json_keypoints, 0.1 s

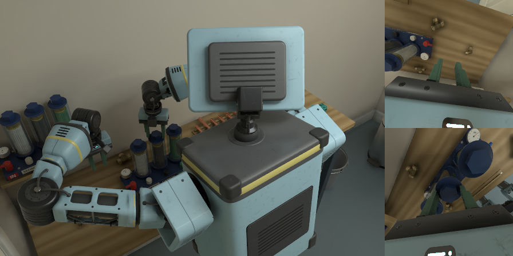R 472 67 219, 0 1 -100, -62 -78 -1, 52. L 404 329 264, 0 1 -100, 0 100 1, 30. Base. Camera -500 500 1190, 63 -40 -67, -55 -84 -2
{"right": {"points": [472.2, 65.5, 339.3, 494.4, 95.1, 219.7, 449.5, 38.8, 219.0]}, "left": {"points": [403.6, 328.4, 383.8, 404.0, 354.3, 264.0, 403.8, 303.9, 263.7]}, "base": [0.0, 0.0, 0.000]}

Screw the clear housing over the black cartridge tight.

{"right": {"points": [473.0, 65.8, 338.3, 478.1, 102.5, 218.7, 466.1, 31.5, 218.0]}, "left": {"points": [403.3, 328.6, 384.3, 403.8, 354.4, 264.5, 403.6, 304.0, 264.2]}, "base": [0.0, -0.1, 0.000]}
